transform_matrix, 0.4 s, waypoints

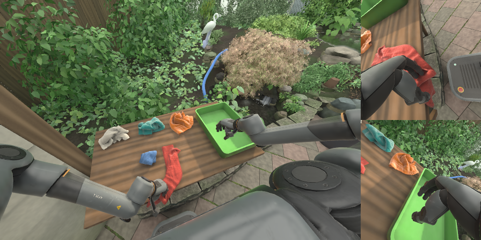R 440 -399 174, 0 0 -100, 100 0 0, 45, tips 16 16 124, 26 77 125, 6 78 125, -15 78 121. L 281 40 32, -17 32 -93, -46 81 36, 50, tips 17 -16 124, 27 -81 125, 6 -82 124, -15 -78 121. Base. Camera 124 -26 745, 64 -23 -73, -33 -94 0
right matrix: -0.003 1.000 -0.003 0.440 1.000 0.003 0.000 -0.399 0.000 -0.003 -1.000 0.174; gripper: 0.045; thumb: 0.016 0.016 0.124; index: 0.026 0.077 0.125; middle: 0.006 0.078 0.125; ring: -0.015 0.078 0.121
left matrix: -0.872 -0.460 -0.170 0.281 -0.490 0.811 0.320 0.040 -0.010 0.362 -0.932 0.032; gripper: 0.050; thumb: 0.017 -0.016 0.124; index: 0.027 -0.081 0.125; middle: 0.006 -0.082 0.124; ring: -0.015 -0.078 0.121
base: 0.000 0.000 0.000

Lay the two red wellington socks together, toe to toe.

right thumb: 0.017 0.017 0.124; ring: -0.015 0.077 0.121
left matrix: -0.853 -0.505 -0.129 0.277 -0.521 0.821 0.232 0.047 -0.011 0.265 -0.964 0.029; gripper: 0.069; thumb: 0.017 -0.007 0.124; index: 0.028 -0.095 0.123; middle: 0.006 -0.095 0.124; ring: -0.016 -0.086 0.121
